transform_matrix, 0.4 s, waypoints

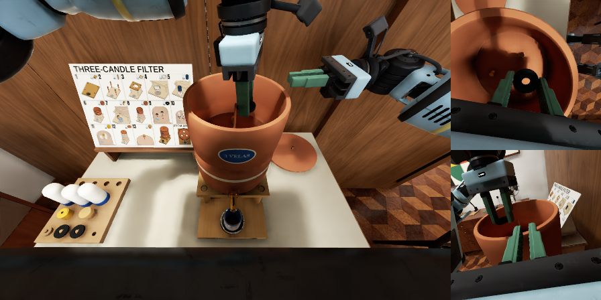R 514 -157 394, -2 100 -6, 100 2 0, 11. L 445 -42 378, -3 -13 -99, -97 25 -1, 39. Base. Head 0 51. Camera 176 0 557, 63 0 -78, 0 -100 0
right matrix: -0.001 1.000 -0.024 0.514 0.062 0.024 0.998 -0.157 0.998 -0.001 -0.062 0.394; gripper: 0.011
left matrix: -0.253 -0.967 -0.026 0.445 -0.959 0.255 -0.126 -0.042 0.128 -0.007 -0.992 0.378; gripper: 0.039
base: 0.000 0.000 0.000
head: 0.002 0.888

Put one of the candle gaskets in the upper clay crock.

right matrix: 0.000 1.000 -0.029 0.514 0.077 0.029 0.997 -0.157 0.997 -0.003 -0.077 0.394
left matrix: -0.259 -0.965 -0.029 0.453 -0.956 0.260 -0.136 -0.069 0.139 -0.008 -0.990 0.323; gripper: 0.028
base: -0.001 0.000 0.000
